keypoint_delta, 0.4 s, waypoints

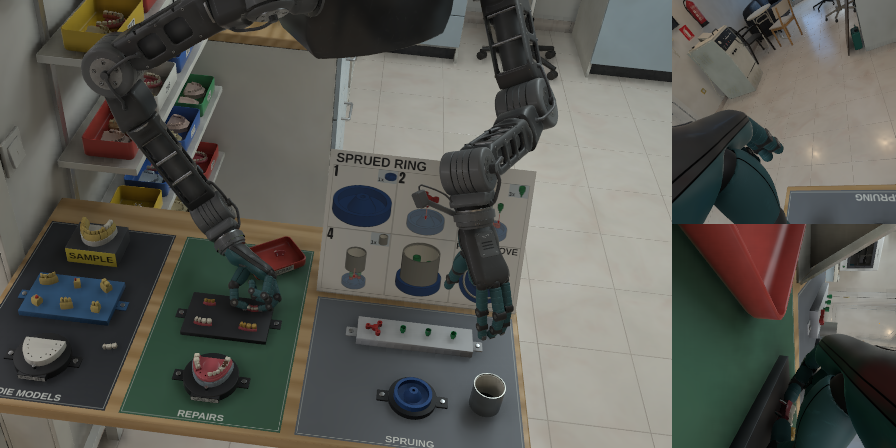R -97 1140 1090, -5 60 -80, 100 2 -5, 9, tips 18 29 106, 18 63 108, 6 44 69, -10 41 62. L 270 889 884, -5 100 -2, -39 0 92, 96, tips 15 12 123, 21 -106 124, 4 -106 125, -13 -107 122. Camera 2053, 4 63 77, 100 -6 0

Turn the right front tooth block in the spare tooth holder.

R497500506511501500502499500t500500500i501498500m500500499r500500500 L500500500501500500501500500
